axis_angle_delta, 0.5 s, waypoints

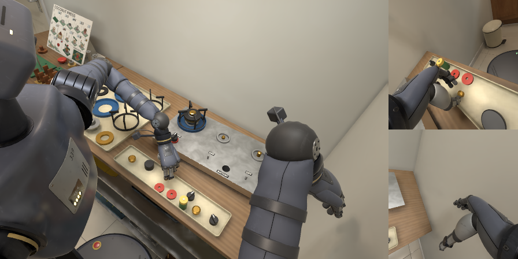R 607 -58 433, 0 0 -100, 100 0 0, 96, tips 15 -12 123, 21 106 124, 4 106 125, -13 107 122, -28 104 102. L 307 266 56, 0 -1 -100, -37 93 0, 28, tips 15 -25 124, 23 -68 125, 6 -68 125, -10 -40 66, -21 -39 59. Base. Camera 323 -285 871, 10 70 -71, 99 -6 9

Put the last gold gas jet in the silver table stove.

right position: 0.0 0.0 0.0
left position: 0.1 0.2 -3.7; rotation: 0.54 -0.56 -0.63 0.3; gripper: 2.8; thumb: 0.0 0.0 -0.1; index: 0.0 0.0 0.0; middle: 0.0 0.0 0.0; ring: 0.0 0.0 0.0; little: 0.0 0.0 -0.1
base: 0.0 0.0 0.0
